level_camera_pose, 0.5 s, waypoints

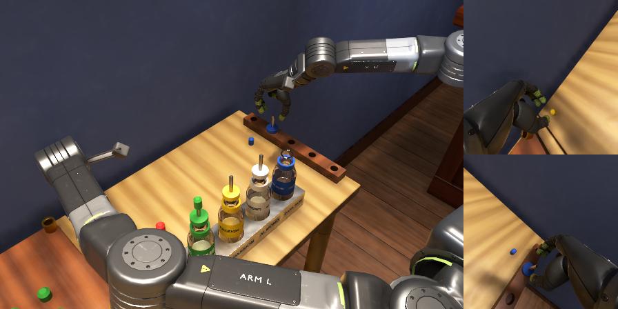R 112 685 893, 0 100 0, -79 0 61, 45, tips 15 17 124, 23 76 125, 6 77 126, -10 40 66, -21 39 59. L -318 697 612, 0 100 -1, 40 0 -92, 27, tips 15 -26 124, 23 -67 125, 6 -68 125, -10 -40 66, -22 -39 60. Base. Camera 775, 0 69 73, 100 0 0
R528671473500600500421500561045t500500500i500500500m500500500r500500500l500500500 L420674403500600499540500408027t500500500i500500500m500500500r500500500l500500500 B500500500

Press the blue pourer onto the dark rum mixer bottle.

Rl500500499 L419681404500600500538500407027r500500499
